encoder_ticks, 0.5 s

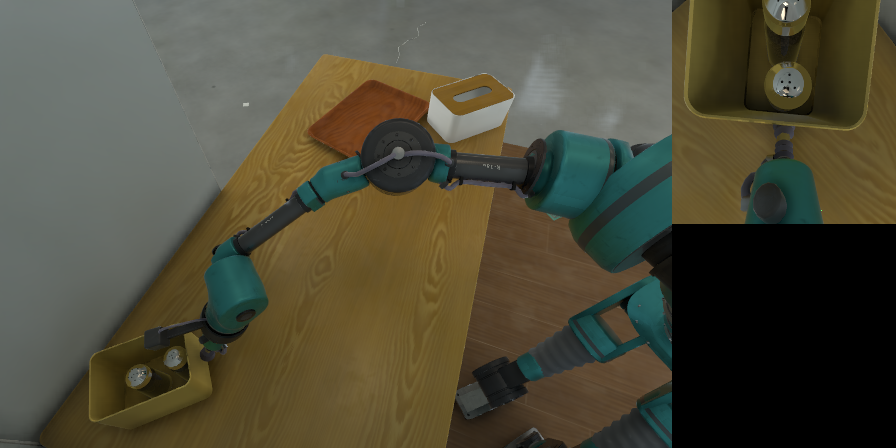R joints -54 140 50 50 -64 34 -14, 670 -323 37, 52 0 -85, 26 -95 17, 40. Torso joints 341. Camera 516 -80 638, -20 -54 -82, -92 40 -4
1434,3646,2616,2612,1322,2440,1888,40,341

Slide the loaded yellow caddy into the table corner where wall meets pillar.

1478,3624,2588,2675,1291,2433,1934,40,341
